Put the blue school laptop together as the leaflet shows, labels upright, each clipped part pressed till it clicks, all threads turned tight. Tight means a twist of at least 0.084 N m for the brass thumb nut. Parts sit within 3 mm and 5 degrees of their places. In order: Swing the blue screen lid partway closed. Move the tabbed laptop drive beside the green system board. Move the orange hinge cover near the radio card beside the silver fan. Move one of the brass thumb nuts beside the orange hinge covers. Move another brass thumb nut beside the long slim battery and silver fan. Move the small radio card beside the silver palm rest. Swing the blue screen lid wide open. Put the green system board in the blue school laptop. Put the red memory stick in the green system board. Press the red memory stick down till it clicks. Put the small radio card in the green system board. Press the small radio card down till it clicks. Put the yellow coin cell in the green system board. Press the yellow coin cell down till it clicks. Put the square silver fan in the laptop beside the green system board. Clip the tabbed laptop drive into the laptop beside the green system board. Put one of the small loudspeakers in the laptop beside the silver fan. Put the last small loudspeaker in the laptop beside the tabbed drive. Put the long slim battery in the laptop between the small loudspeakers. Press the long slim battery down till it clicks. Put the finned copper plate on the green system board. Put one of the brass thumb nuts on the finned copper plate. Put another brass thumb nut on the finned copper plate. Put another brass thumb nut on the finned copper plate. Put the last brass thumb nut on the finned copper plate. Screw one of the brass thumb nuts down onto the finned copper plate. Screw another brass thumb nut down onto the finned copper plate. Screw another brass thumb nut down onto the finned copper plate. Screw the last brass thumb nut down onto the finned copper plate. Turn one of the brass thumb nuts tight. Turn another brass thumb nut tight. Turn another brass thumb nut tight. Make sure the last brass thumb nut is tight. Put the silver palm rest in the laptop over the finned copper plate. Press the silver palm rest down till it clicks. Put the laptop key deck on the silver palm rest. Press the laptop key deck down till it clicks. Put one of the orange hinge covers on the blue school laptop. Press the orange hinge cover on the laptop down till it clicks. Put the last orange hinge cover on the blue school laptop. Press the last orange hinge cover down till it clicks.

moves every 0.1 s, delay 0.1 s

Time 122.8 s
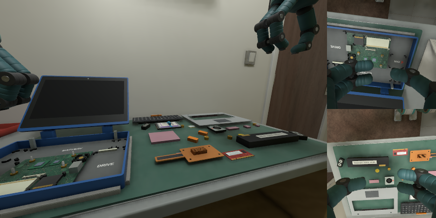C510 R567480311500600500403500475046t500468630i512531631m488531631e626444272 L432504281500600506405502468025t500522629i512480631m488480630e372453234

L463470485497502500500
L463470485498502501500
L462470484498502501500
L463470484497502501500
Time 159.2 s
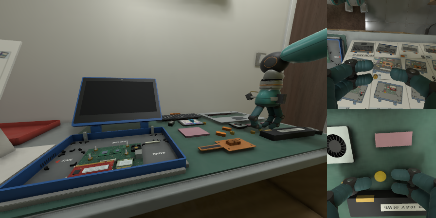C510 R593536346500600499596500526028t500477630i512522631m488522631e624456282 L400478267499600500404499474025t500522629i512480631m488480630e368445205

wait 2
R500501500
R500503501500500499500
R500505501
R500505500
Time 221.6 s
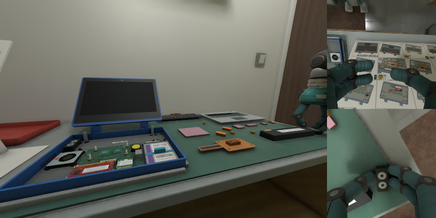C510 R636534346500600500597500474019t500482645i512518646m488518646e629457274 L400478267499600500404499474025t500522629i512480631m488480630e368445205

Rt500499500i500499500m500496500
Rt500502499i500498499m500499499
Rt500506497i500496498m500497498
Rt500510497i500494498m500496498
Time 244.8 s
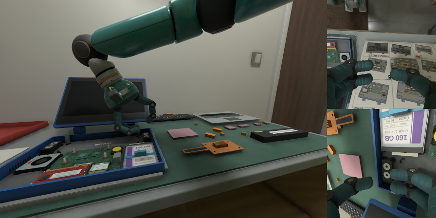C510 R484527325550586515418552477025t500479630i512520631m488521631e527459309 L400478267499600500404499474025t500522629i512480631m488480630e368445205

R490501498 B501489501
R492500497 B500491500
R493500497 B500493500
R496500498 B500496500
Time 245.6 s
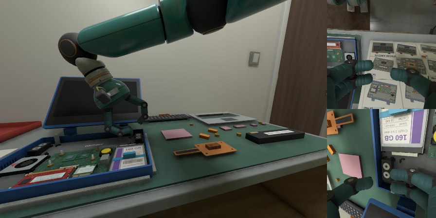C510 R480527323550586515418552477025t500479630i512520631m488521631e523459307 L400478267499600500404499474025t500522629i512480631m488480630e369445205

hold
R501494496e501491499
R502487492e500479497
R502480488e502471495
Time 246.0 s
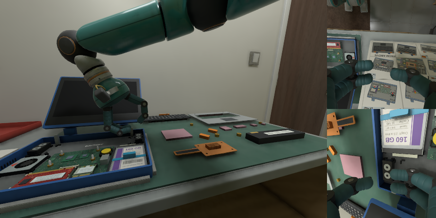C510 R480524322550585515418552477025t500479630i512520631m488521631e523455307 L400478267499600500404499474025t500522629i512480631m488480630e368445205

R503478486e503475496
R503481488e503482497
R502486491
R501493495
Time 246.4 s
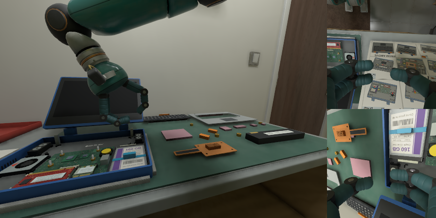C510 R481517317550585515418552477025t500479630i512520631m488521631e524448306 L400478267499600500404499474025t500522629i512480631m488480630e368445205

hold
R500500500
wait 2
Rt500494506i500506506m500506506
Rt500478515i500522515m500522515
Rt500463516i500541516m500541516
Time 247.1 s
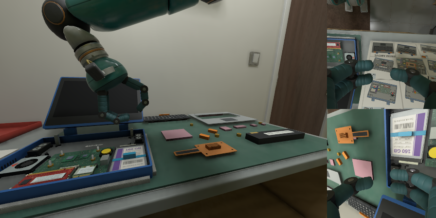C510 R482516316550585515418552477027t500478631i512522632m488522632e524446305 L400478267499600500404499474025t500522629i512480631m488480630e368445205

Rt500456509i500545508m500545508
Ri500531501m500531501
Rt500481498i500516498m500516498
hold
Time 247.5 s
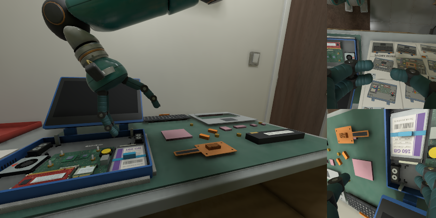C510 R482516316550585515418552477124t500430647i512570647m488571647e524446305 L400478267499600500404499474025t500522629i512480631m488480630e368445205

hold
R508500501497495501500t500504500i500495500m500496500
R517501502493490503500t500513500i500487500m500488500
R527502504489484504500i500488500m500488500
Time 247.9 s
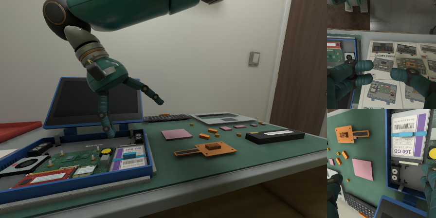C510 R484516317548586515418550471126t500428646i512570647m488571647e530446308 L400478267500600500404499474025t500522629i512480631m488480630e369445205

R535502505487478505500t500510500i500489500m500489500
R540502505486474507500t500507500i500488500m500489500e558498512
R542502505486472507500i500488500m500489500e562497508
R544503505487471507500t500505500i500488500m500489500e563501503
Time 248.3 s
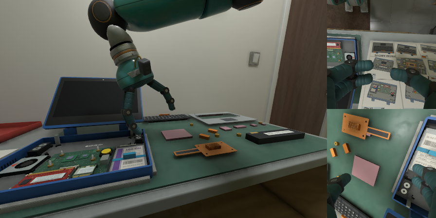C510 R499517319536593511431534436097t500441646i512554647m488556647e554445313 L400478267500600500404499474025t500522629i512480631m488480630e368445205

R544503505487471507500t500506500i500488500m500489500e564504498
R543503506489471508500t500507500i500488500m500489500e563505492
R543503506490470508500t500508500i500495500m500489500e563504486
R545503505491469508500t500509500i500495500m500495500
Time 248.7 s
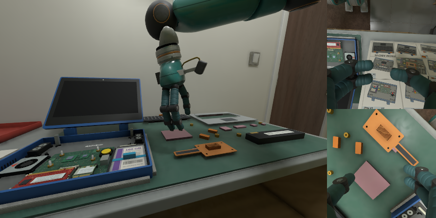C510 R518519321520598507464514408076t500448646i512540647m488543647e582447310 L400478267500600500404500474025t500522629i512480631m488480630e368445205

R547503506493470509500t500509500i500496500m500495500
R551503507495472508500t500509500
R553504506496475507500t500498500i500499500m500499500
R553503506497481506500t500507499i500492499m500492499
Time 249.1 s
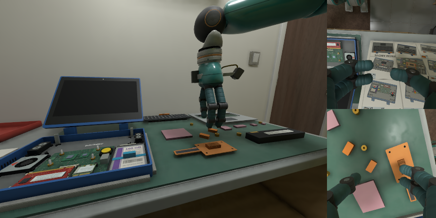C510 R539520324506600502506502400061t500459646i512537647m488537647e608449297 L400478267500600500404499474025t500522629i512480631m488480630e368445205

R554503506498486504500t500503499i500499500m500499500
R554504507499492502500t500505499
R553504507
R553504506t500501500m500501500
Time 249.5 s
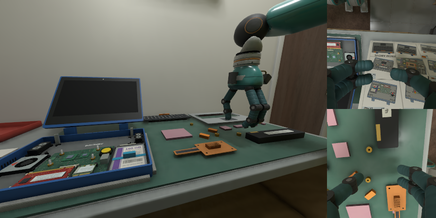C510 R562521327499600500523500403056t500462645i512535647m488535647e623450282 L400478267500600500404500474025t500522629i512480631m488480630e368445205

R553504505i500501500
R551504505
R545504505
R532505504
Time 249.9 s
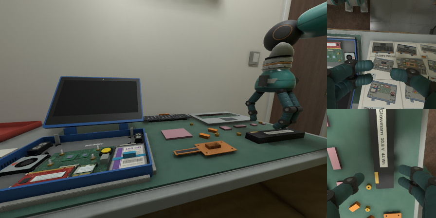C510 R582523329499600500523500403056t500463645i512536647m488536647e628449272 L400478267500600500404499474025t500522629i512480631m488480630e368445205

R519507502
R508505501
R502502500
hold
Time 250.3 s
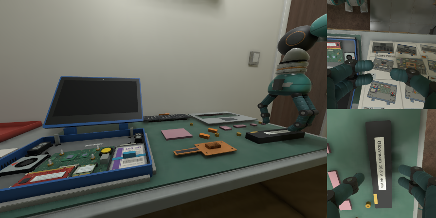C510 R591525330499600500523500403056t500463645i512536647m488536647e630449269 L400478267499600500404499474025t500522629i512480631m488480630e368445205

hold
R496505500500499499500
R493510499
R495512499
R498512500
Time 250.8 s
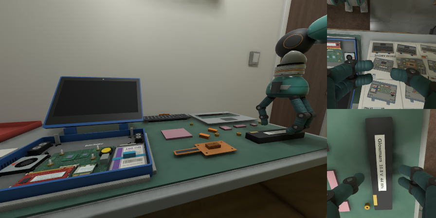C510 R589528330500600500524500403056t500463645i512536647m488536647e629449270 L400478267499600500404499474025t500522629i512480631m488480630e368445205

R499511500
R500509500
R500505500
R500502500
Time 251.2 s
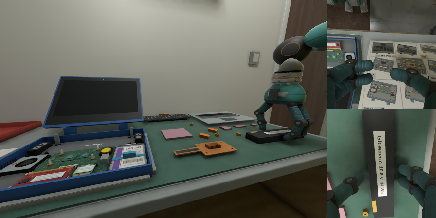C510 R589532330500600500524500403056t500463645i512536647m488536647e629450272 L400478267499600500404499474025t500522629i512480631m488480630e368445205

hold
hold
Rt500504500i500496500m500495500
Rt500505500i500495500
Rt500505500i500495500m500495500
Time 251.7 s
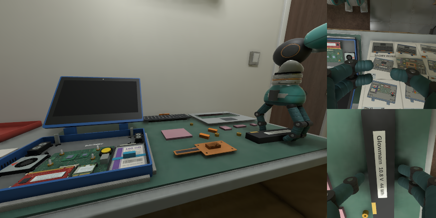C510 R589533330500600500524500403050t500466645i512533647m488533647e629450272 L400478267499600500404499474025t500522629i512480631m488480630e368445205

Rt500505500i500495500m500495500
Rt500505500i500495500m500494500
Rt500505500i500495500m500494500
Rt500505500i500495500m500494500
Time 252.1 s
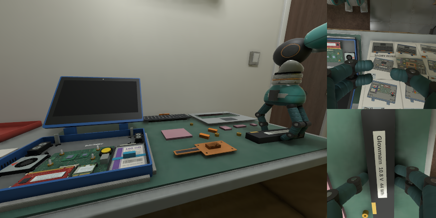C510 R589533330500600500524500403040t500471646i512528647m488527647e629450272 L400478267499600500404499474025t500522629i512480631m488480630e368445205

Rt500502499i500498499m500497499
Rt500508498i500494498m500493498
Rt500514496i500490497m500489497
Rt500516495i500488497m500487496
Ri500488497m500487496
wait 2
R499490500
R498480500501502500500
R492471499501506500500
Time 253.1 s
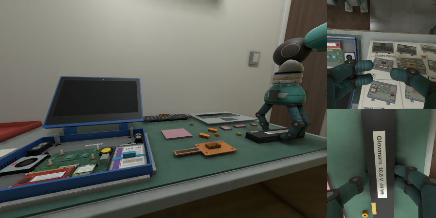C510 R589530330500600500523500403037t500473645i512527646m488526647e629449270 L400478267499600500404499474025t500522629i512480631m488480630e368445205

R483466498501510500500
R470465497501518501500
R460467497501525501500e492495513
R455468496501528501500e488493519
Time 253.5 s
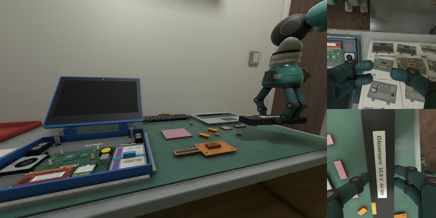C510 R580516329500600502502502400037t500473645i512527646m488526647e627448273 L400478267499600500404499474025t500522629i512480631m488480630e368445205

R454468496501530502500
R454469495501530502500
R454469495501530502500
R454469495501530503500
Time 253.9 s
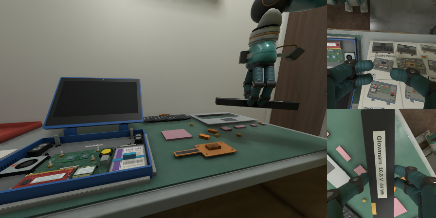C510 R560503327500600504459504409037t500473645i512527646m488526647e620445283 L400478267499600500404499474025t500522629i512480631m488480630e368445205

R454469496501530503500e474487524
R454469496501530503500e470483523
R454469495501530503500
R453472495501531503500
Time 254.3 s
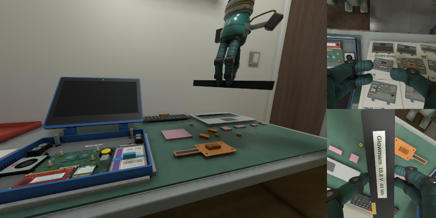C510 R540489325499600507423503436037t500473645i512527646m488526647e607439293 L400478267499600500404499474025t500522629i512480631m488480630e368445205

R450477495501532503500
R448489495501533504500
R447501494501534505500e459489517
R449514495501533505500e459492515
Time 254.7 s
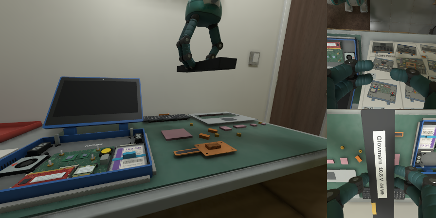C510 R518482322498599510402500480037t500473645i512527646m488526647e589433302 L400478267499600500404499474025t500522629i512480631m488480630e368445205

R452523495501532504500e458496514
R454528496501531504500e460501513
R455530496501530505500e460505512
R456530496501529505500e458506510
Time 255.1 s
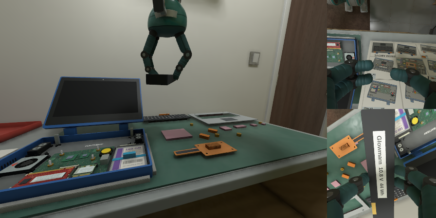C510 R499491320498599512403495522037t500473645i512527646m488526647e575432306 L400478267499600500404499474025t500522629i512480631m488480630e368445205

R456530495501529505500e457506507
R455531496501529506500
R455531496502529506500
R455529496502530506500
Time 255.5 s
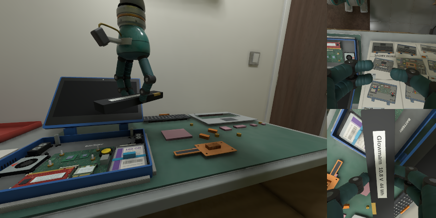C510 R477506318497599515426487566037t500473645i512527646m488526647e550437310 L400478267499600500404499474025t500522629i512480631m488480630e368445205

R456530496501529506500
R458529496500527506500e458515495
R462526496501525506500
R474522497501517504500
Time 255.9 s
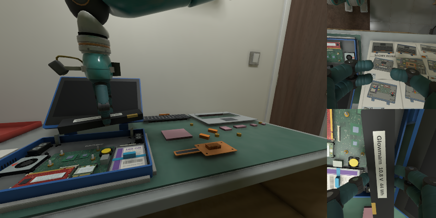C510 R458519316496598518461482590037t500473645i512527646m488526647e531444307 L400478267499600500404499474025t500522629i512480631m488480630e368445205

R487517499500509502500
R496509501
R500502500500501501500
hold
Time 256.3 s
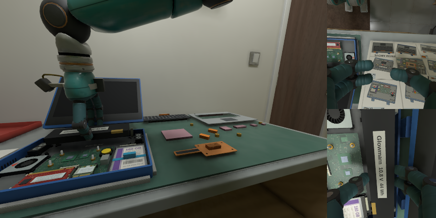C510 R452526315496598519474481595037t500473645i512527646m488526647e527448307 L400478267499600500404499474025t500522629i512480631m488480630e368445205

hold
hold
R501501499500499501500
R501502497500499502500
R501503497
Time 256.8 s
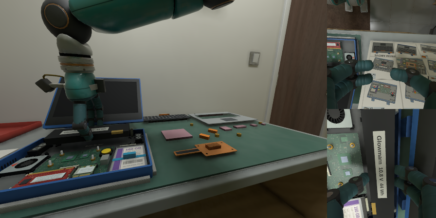C510 R453526315494598518473481594037t500473645i512527646m488526647e528448307 L400478267499600500404499474025t500522629i512480631m488480630e368445205

R501503499
R500504500
R500504500
R500503500
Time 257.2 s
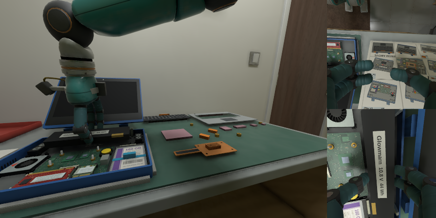C510 R453528314493598518473481594037t500473645i512527646m488526647e528449308 L400478267499600500404499474025t500522629i512480631m488480630e368445205

R500503499
R500504499
R500504500
hold
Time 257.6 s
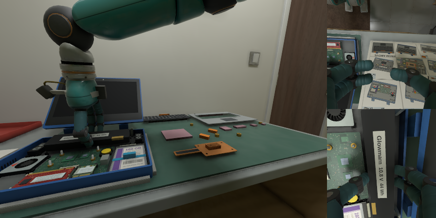C510 R453530314494598518473481594037t500473645i512527646m488526647e528450308 L400478267499600500404499474025t500522629i512480631m488480630e368445205

R500500500
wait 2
R500500500t500508498i500494499m500493499
Rt500501500i500499500m500499500
Rt500499500i500502500m500502500
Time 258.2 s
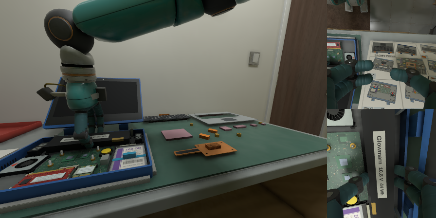C510 R453531314493598518473481594038t500472645i512527647m488527647e528450308 L400478267499600500404499474025t500522629i512480631m488480630e368445205

Rt500498500
hold
Rt500499500
hold
hold
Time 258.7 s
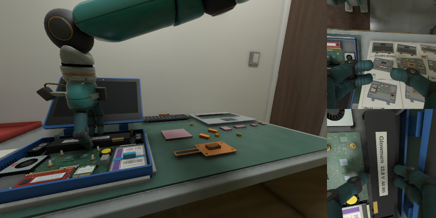C510 R453530314493598518473480594042t500470645i512529646m488529647e528450308 L400478267499600500404499474025t500522629i512480631m488480630e368445205

R500496500
R500489500
R501486496497500499500m500501500
R503490488491501497500i500501500e499497499
R504496485488501496500e499502500
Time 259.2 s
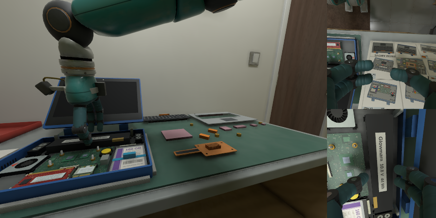C510 R453527313494598517473482595042t500470645i512529646m488529647e528449308 L400478267499600500404499474025t500522629i512480631m488480630e368445205

R504500485488501496500e499506501
R503501489491501498500t500499500e498505501
R501501495496500499500e500504501
R500500499e499501500
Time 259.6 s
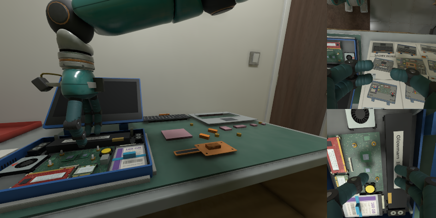C510 R455526307499600500474500597043t500470645i512529646m488529647e528450308 L400478267499600500404499474025t500522629i512480631m488480630e368445205

hold
hold
hold
R500505501499500500500
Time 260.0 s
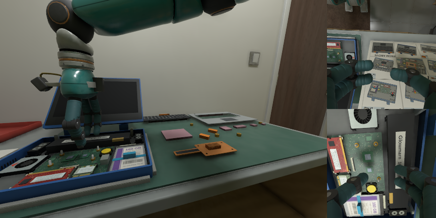C510 R455526307500600500474500597043t500469645i512529646m488529647e528450308 L400478267499600500404499474025t500522629i512480631m488480630e368445205

R500509501
R500509501
R500507500
R501508499
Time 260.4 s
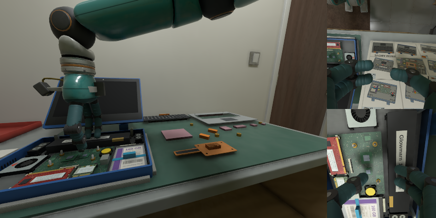C510 R455528307500600499474500597042t500469645i512529646m488528646e528452308 L400478267499600500404499474025t500522629i512480631m488480630e368445205

R501510499
R501512499499500499500m500502501
R501513499i500501501
Rm500503502
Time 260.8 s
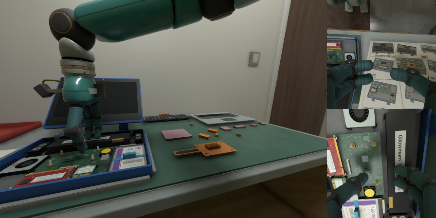C510 R454529308499600501474499597042t500469645i512528645m488528645e527452309 L400478267499600500404499474025t500522629i512480631m488480630e368445205

Ri500502502
R501508498i500503502
R501503498m500504503
R501498499i500503502m500504503
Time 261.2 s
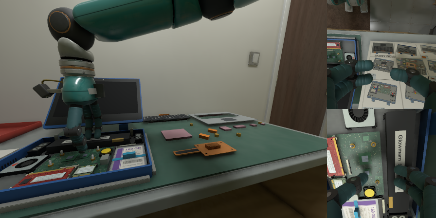C510 R454529307499600501474499597042t500469645i512529646m488528646e527452308 L400478267499600500404499474025t500522629i512480631m488480630e368445205

R501493500i500502502m500504502
R500489501i500500501
R500487500i500498499m500499499
R500490500m500498499
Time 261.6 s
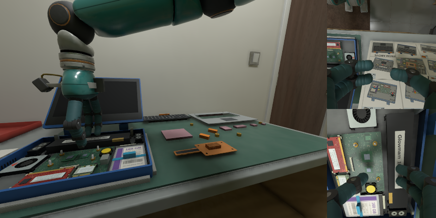C510 R455525307500600500474500597045t500469645i512531648m488532648e528451308 L400478267499600500404499474025t500522629i512480631m488480630e368445205

R500494500
R500497500m500499499
hold
hold
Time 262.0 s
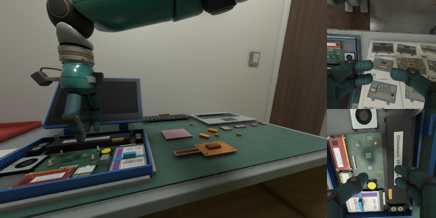C510 R455523307500600499474501597043t500469645i512529647m488530646e528450308 L400478267499600500404499474025t500522629i512480631m488480630e368445205

hold
R500493500
R500485500
R500482500e502487497
R500485500
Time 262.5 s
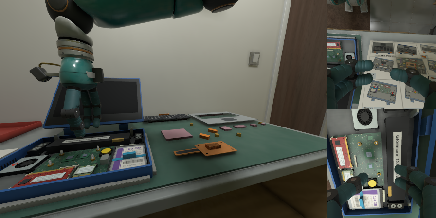C510 R455519307500600499474501597043t500469645i512529647m488530646e529447307 L400478267499600500404499474025t500522629i512480631m488480630e368445205

R500491500
hold
hold
R500500500
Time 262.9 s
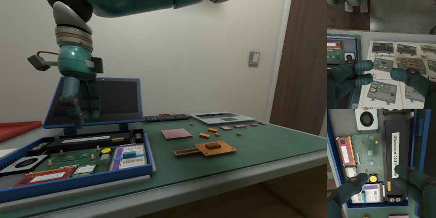C510 R455515307500600499474501597043t500469645i512529647m488530646e529445307 L400478267499600500404499474025t500522629i512480631m488480630e368445205

hold
Rt500494502i500507502m500506502
Rt500479505i500521504m500520504
Rt500467503i500533502m500533502
Rt500464498i500533499m500533499
Ri500526496m500525496
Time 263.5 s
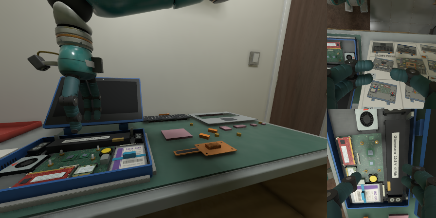C510 R455515307500600499474501597093t500444650i512554650m488554650e529445307 L400478267499600500404499474025t500522629i512480631m488480630e368445205

Rt500486496m500514497
Rm500507498
Rt500498499i500502499
R501500500t500504500i500496500m500496500
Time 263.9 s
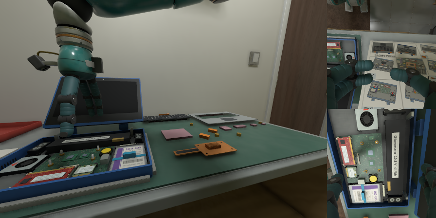C510 R455515307500600499474501597126t500425646i512573647m488573647e529445307 L400478267499600500404499474025t500522629i512480631m488480630e368445205

R507500500t500512500i500488500m500488500
R515500501t500512500i500489500
R524501501t500510499i500490499m500490499
R532501501t500507499i500490499m500490499
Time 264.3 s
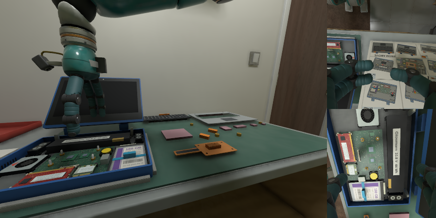C510 R460515307500600499474501597108t500437646i512562647m488562647e535444309 L400478267500600500404499474025t500522629i512480631m488480630e368445205

R539502502t500505500i500489500m500489500
R543502502t500505500i500488500m500488500e542495506
R544504501t500506500i500488498m500487497e541494503
R544504501t500508500i500488494m500488493e541495501
